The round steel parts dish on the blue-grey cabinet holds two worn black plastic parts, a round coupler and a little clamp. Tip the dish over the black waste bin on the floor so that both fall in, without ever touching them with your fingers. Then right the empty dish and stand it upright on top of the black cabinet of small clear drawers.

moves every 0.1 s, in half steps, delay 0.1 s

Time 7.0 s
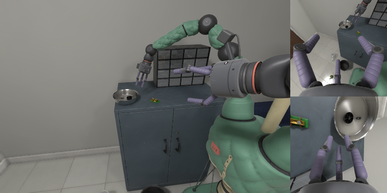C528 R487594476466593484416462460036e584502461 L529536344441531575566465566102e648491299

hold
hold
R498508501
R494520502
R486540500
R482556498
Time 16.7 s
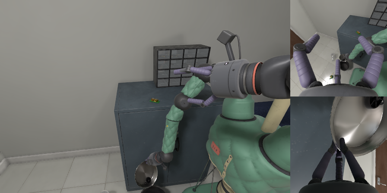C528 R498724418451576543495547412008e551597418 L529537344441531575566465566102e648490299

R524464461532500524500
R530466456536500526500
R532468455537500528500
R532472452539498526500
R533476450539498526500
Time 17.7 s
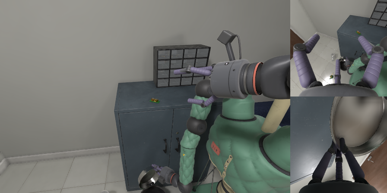C528 R510715399433526570473579445008e565619390 L529537344441531575566465566102e648490299

R526498464526498519500e536574464
R520498476518498514500e521550478
R511496487
hold
R500496500502500503500
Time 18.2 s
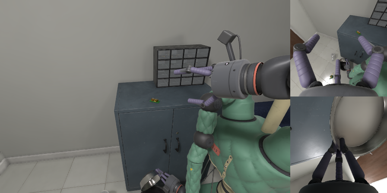C528 R515715392431505572464584460008e573633382 L529537343441531575566465566102e648490299

R501496502
hold
hold
R497492507496500498500
R492490513490500497500
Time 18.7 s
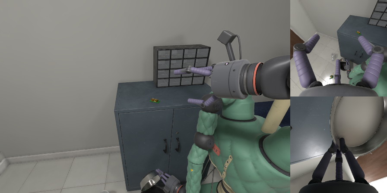C528 R515716392431504572463584460008e573634382 L529537344441531575566464566102e648490299

R484480522481500491500e453438517
R480470527476502487500e431410520
R474452526470504482500e414378520
R474436521467508482500e407356518
R474418511464514481500e411340510
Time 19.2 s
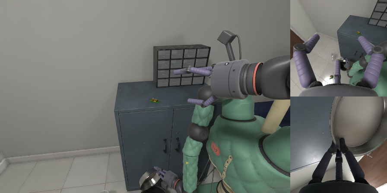C528 R512713395432517571470582451008e562620385 L529537344441531575566464566102e648490299

R478400504466518483500e426328506
R480386497464524484500
R483378493465528486500
R484378492463532487500
R490382493465534488500
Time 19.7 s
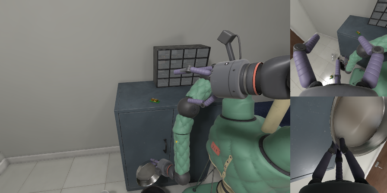C528 R507693396446547570475570433008e548584387 L529537344442531575566465566102e648490299

R491386494464534491500
R495390496465536493500
R497392500467536494500
R502394503465536496500
R505398507464536498500
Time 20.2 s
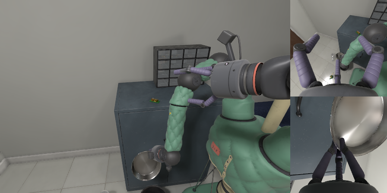C528 R505670395468568566463555425008e547553394 L529537344442531575566464566102e648490299

R509398509463536500500
R511400512464538501500
R515400514465538503500
R516402516465538506500
R519404516465536506500
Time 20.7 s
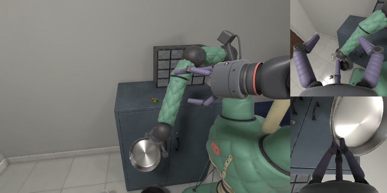C528 R507650397485584552444537425008e553531407 L529537344442531575566464566102e648490299

R520406518464536508500
R524408520465536510500
R524408520465536513500
R525410521465536513500
R527412520466536514500
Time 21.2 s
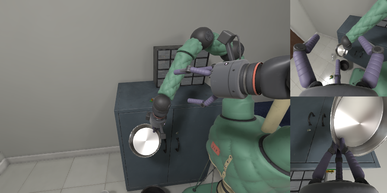C528 R511632401492594533425516436008e566514422 L529537344442531575566464566102e648490299

R527414520467536516500
R528416522468536520500
R528418522469536522500
R529420523469536522500
R528424522472536523500
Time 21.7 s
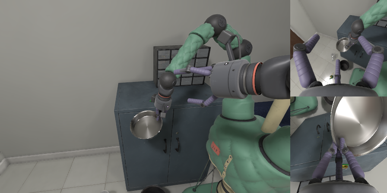C528 R516616405488598514411496454008e584502435 L529537344442531575566464566102e648490299

R526422523473536524500
R527418525476538525500
R528406529479540522500
R529394533484542522500
R530380538488544518500
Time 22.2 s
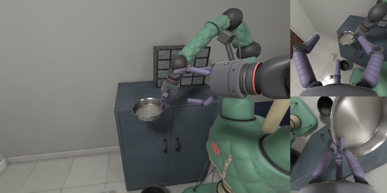C528 R522599411473596499405473485008e607496444 L529537344442531575566465566102e648490299

R530372542492544513500
R531364547496546508500
R530364552498544504500
R530364559501546504500
R531364567502544503500
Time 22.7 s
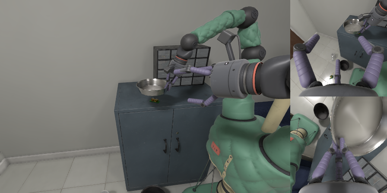C528 R529574420466594504408466518008e627495450 L529537344442531575566465566102e648490299

R532368573502546503500
R531372578501546502500
R532378586501546502500
R532384593501546502500
R532392600501546502500
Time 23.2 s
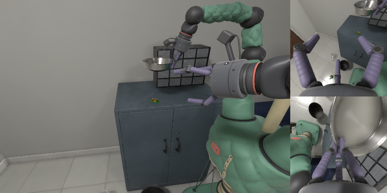C528 R535548435469594514419466548008e636495454 L529537344441531575566465566102e648490299

R534400606504548502500
R535408615504548502500
R536418622504548502500
R535428628504546502500
R537440631503542500500
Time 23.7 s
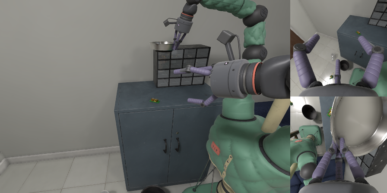C528 R541528458476594523440467573008e640493453 L529537344441531575566465566102e648490299

R539450634506536501500
R545460638506530501500
R547472638506524501500
R550482639506518501500
R552496635504512499500
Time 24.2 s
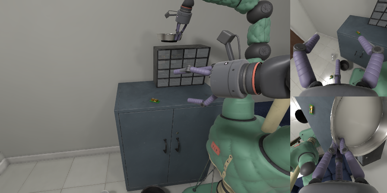C528 R549519486483594528461467586008e639489446 L529537344441531575566465566102e648490299

R552508628504508499500
R549518617
R543528602
R539534585
R531536564
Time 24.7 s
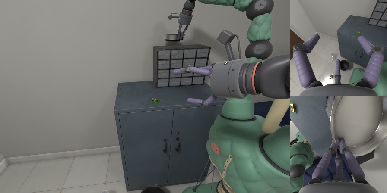C528 R558522512484595528466468588008e632486439 L529537344441531575566465566102e648490299

R523532545
R514524530
R509514516
R506504505506500501500
R506496501
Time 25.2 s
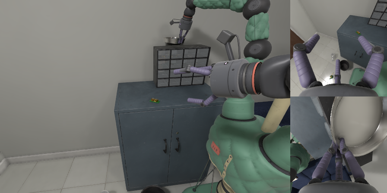C528 R562529522485594529466467588008e628486439 L529537344441531575566465566102e648490299

hold
hold
R502492499506500501500
hold
hold
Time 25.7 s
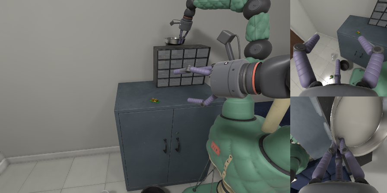C528 R563530522485594530466466588008e628486438 L529537344441531575566465566102e648490299

hold
hold
hold
R505494497
R507492495
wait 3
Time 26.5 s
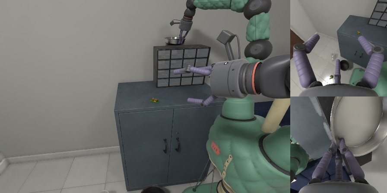C528 R563530522485594531466465587008e629486438 L529537344441531575566465566102e648490299

hold
R503496498
R503500498
R503504498
R503506498
R503508498
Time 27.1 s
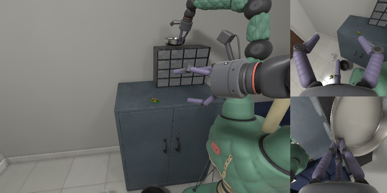C528 R563531522485594531466465587008e629486438 L529537344441531575566465566102e648490299

R503508498
R503508498
R503506498
R503506498
R503506498
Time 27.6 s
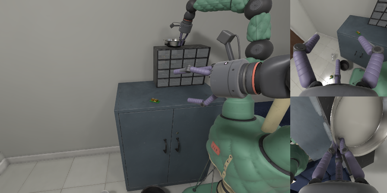C528 R563534522485594532466465587008e629486437 L529537344441531575566465566102e648490299

R503494498
hold
hold
hold
hold
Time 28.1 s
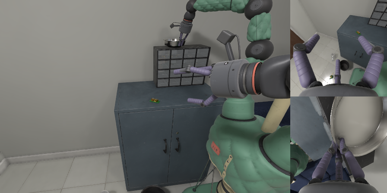C528 R563534522485594532466465587008e629486437 L529537344441531575566465566102e648490299

hold
R502496499500500500527
hold
hold
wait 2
R503498498
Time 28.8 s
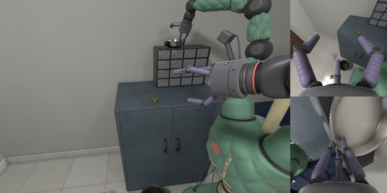C528 R563533522486594532466465587021e629486437 L529537344441531575566465566102e648490299

hold
R504490495
R506480491
R512458482
R517438468501500502540
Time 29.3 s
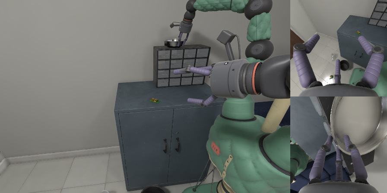C528 R563533521485594532466465587035e630486437 L529537344441531575566465566102e648490299

R525424453512500506540
R530420439525500511540
R534428431533500516540
R533440430530500515540
R530456442523500511536
